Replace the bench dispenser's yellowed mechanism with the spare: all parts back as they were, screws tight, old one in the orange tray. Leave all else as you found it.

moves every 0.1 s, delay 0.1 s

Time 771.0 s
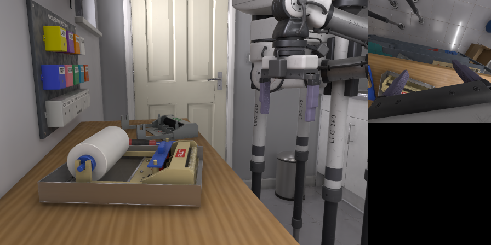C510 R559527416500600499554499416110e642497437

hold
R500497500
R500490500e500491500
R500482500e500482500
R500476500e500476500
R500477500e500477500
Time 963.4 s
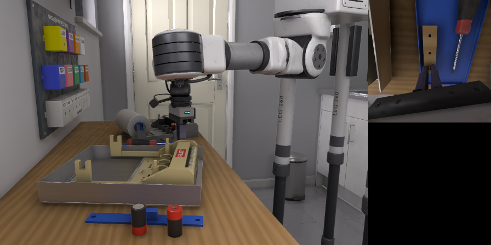C510 R498563490500600500464500593008e499494401

hold
hold
hold
R500496500
R500489500
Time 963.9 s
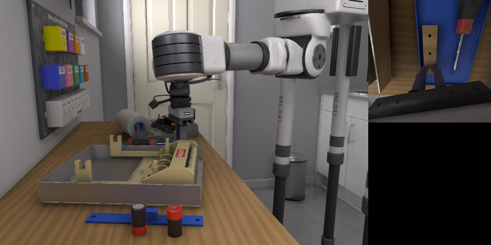C510 R498563490500600500464500593019e499494401

R500488500
R500493500
R500498500
hold
hold
R500489500
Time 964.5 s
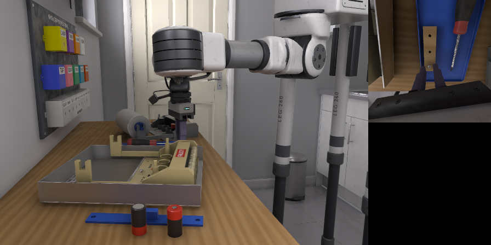C510 R498560490500600500464500593019e499493400

R500477499
R498462497500504501500
R497455493500512500500
R493458485500527500500e511487486
R490468476500541500500e516497478
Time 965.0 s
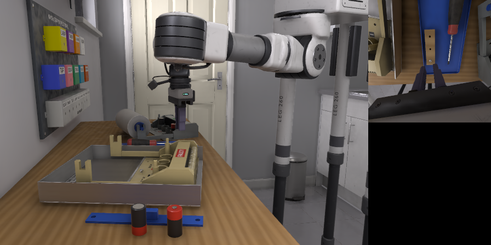C510 R498544488500600500475500597019e502484397

R488481470501551500500e520507473
R487490468501554500500e521513473
R487496468500555500500
R486499468500555500500
R486500468500556500500
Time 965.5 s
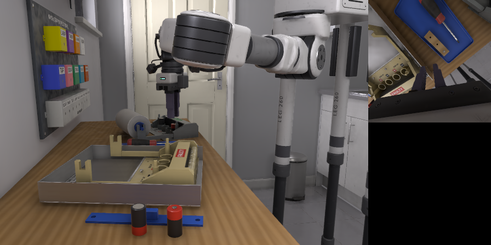C510 R492536473500600500560500580019e513490384

R486500468500556501500e524498478
R487500468500556501500e524494480
R487500468500555501500
R487501469500555500500e520506485
R487501468500556500500e523494484
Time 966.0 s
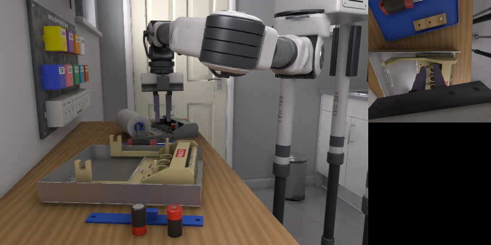C510 R485536456500600500600500496019e525491374

R487500468500556500500e521494487
R487500468500556501500
R486502469500556501500
R487506468500555500500
R488514470500552500500
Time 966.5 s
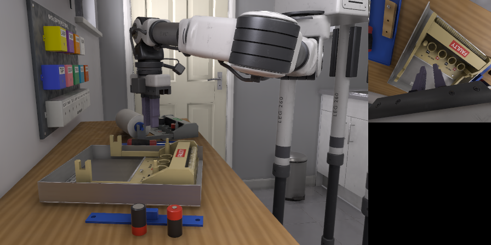C510 R479537439500600500553500415019e534493369

R489523474500546500500
R492533481500534501500
R495539489500521501500
R498536495500510501500
R499529499
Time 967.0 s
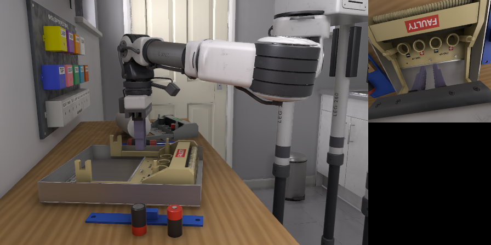C510 R475552429500600500494500400019e540503366

R500517500
hold
hold
hold
R501504500
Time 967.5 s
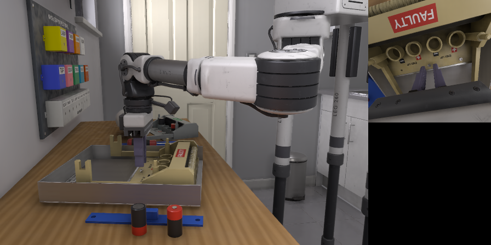C510 R475558429500600500493500400019e540505366

R501509499
R501511499
R500510500
hold
hold
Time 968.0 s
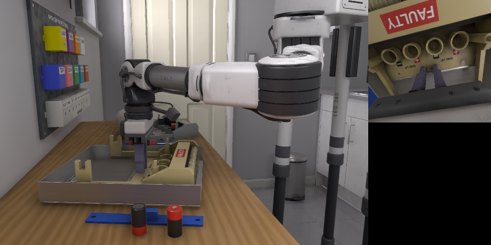C510 R475562429500600500493500400019e541507366

R500500500
hold
R500500500500500500481
R500500500
hold
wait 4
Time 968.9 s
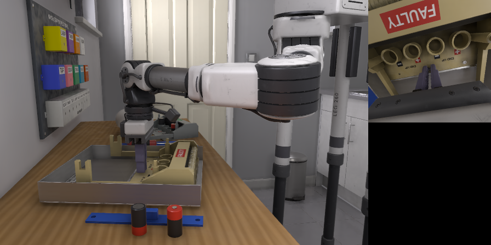C510 R475562429500600500493500400008e541507367

hold
R500500499499478499500e500506501
R500500499499456499500
R500500499499445499500
R500500498500444500500
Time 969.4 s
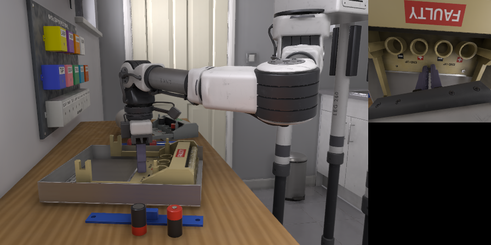C510 R475562429500600500540500408008e540509367

R500500498500444500500e501510502
R500500498499444499500
R500499498499444499500e500511502
R500499498499443499500
R500499498499443500500e500499500
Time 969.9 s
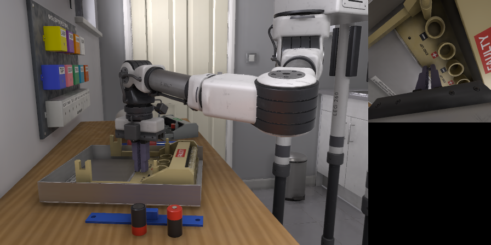C510 R475562429500600500598500482008e541514368

R500499498499444500500e500491498
R500499498500444500500
R500498498500444499500
R500498498499443499500
R501498498499443499500e499497500
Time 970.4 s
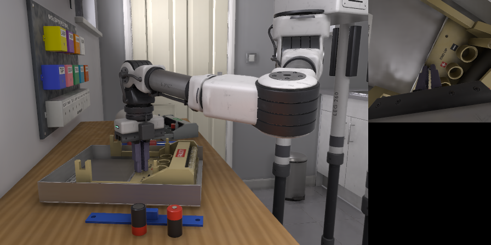C510 R475562429500600501569500572008e541514368

R501498498499444499500e500491498
R501497498499448499500
R501497498499465499500
hold
hold
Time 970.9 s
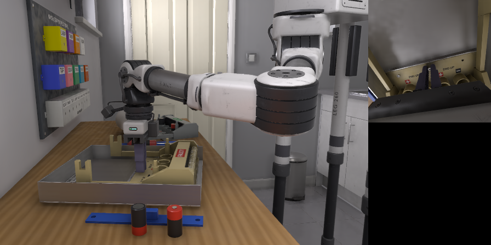C510 R475562429500600500507500600007e541513368

hold
R501498499500478500500
R501498499500455500500
R501499499499443499500e499499500
R501499499499442499500e499492498
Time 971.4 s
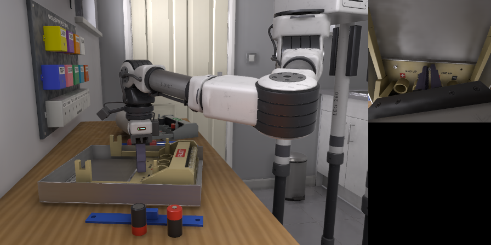C510 R475562429500600500459500591007e541514368

R501498499499442499500
R501498499500442499500
R501498499500443499500
R500498499500443499500
R500499499499443499500e500512503
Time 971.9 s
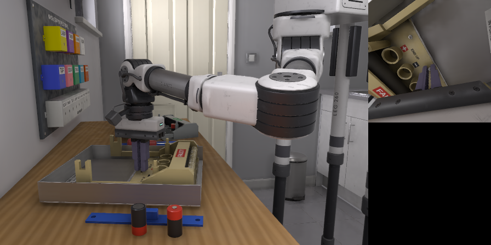C510 R475561429500600500401500513007e541515368

R500500500499446500500
R500500500500465500500
R500500500500485500500
hold
hold
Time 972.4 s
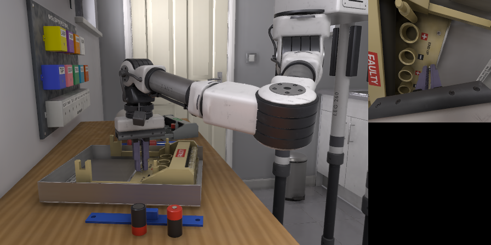C510 R475561429500600500407500462007e541518369

R500495500e499493498
R500490500e498486497
R500483500e498477495
R500476500e496471496
R500464500e495459496
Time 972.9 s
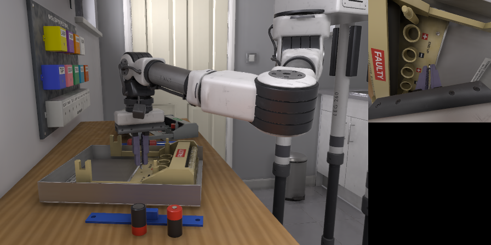C510 R475555429500600500407500462007e540510367

R501455503500503500500e496447496
R504455514500511500500
R507462527500521499500e483465508
R510478540500530499500e476479513
R512491547501536500500e472492516
